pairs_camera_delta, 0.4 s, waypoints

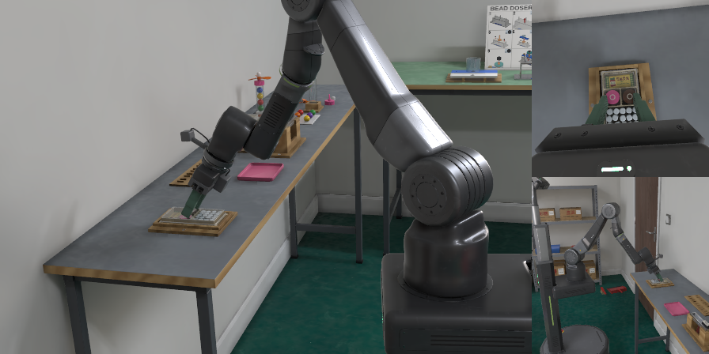R -169 69 1683, -45 79 42, 28 -32 91, 46. Base. Camera 622, -5 -95 -31

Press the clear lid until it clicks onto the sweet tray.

position x=-1 y=-1 z=-1 rotation rx=-0.5 ry=+0.4 rz=-1.0 | base forward=+0 left=+0 turn_left=+0.0
